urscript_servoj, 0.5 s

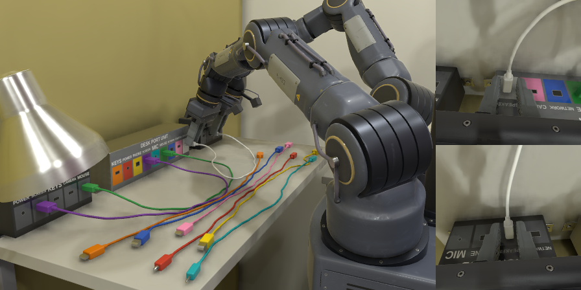R joints 32 37 24 85 -43 38 9, 598 -368 52, 40 0 -92, 0 100 0, 21. L joints -46 81 -10 36 -24 62 51, 599 -222 53, 40 0 -92, 1 100 0, 21. Torso joints 537. Base. Camera -3 818 345, 43 -87 -25, -89 -45 0
servoj([0.5574, 0.6509, 0.4105, 1.4809, -0.7536, 0.6649, 0.1512]) # right
rq_move(207) # right
servoj([-0.8013, 1.4052, -0.1675, 0.6291, -0.4120, 1.0753, 0.8928]) # left
rq_move(207) # left
set_torso([0.537])
set_base([0.000, 0.000, 0.0000])

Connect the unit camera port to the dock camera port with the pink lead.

servoj([0.4956, 0.5488, 0.3400, 1.5488, -0.7633, 0.6799, 0.3725]) # right
servoj([-0.8602, 1.2848, -0.2304, 0.7922, -0.4069, 1.1075, 1.0984]) # left
set_base([0.000, 0.000, -0.0001])
